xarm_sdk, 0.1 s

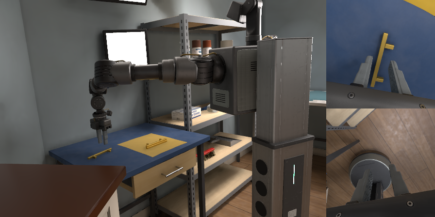R 425 -215 922, 0 0 -100, 0 -100 0, 32. L 435 633 841, -1 -1 -100, -85 -53 1, 32. Base. Camera -815 782 1234, 91 -36 -19, -38 -92 -6
right.set_servo_cartesian([425.1, -215.1, 922.0, -179.9, 0.1, -0.1])
right.set_gripper_position(249)
left.set_servo_cartesian([434.9, 632.7, 841.2, 179.5, -0.1, -58.2])
left.set_gripper_position(243)
base.move(0.0, 0.0, 0.0)

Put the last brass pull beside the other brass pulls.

right.set_servo_cartesian([425.0, -215.0, 922.0, -179.9, 0.1, -0.1])
left.set_servo_cartesian([435.1, 631.9, 841.0, 179.8, -0.4, -58.1])
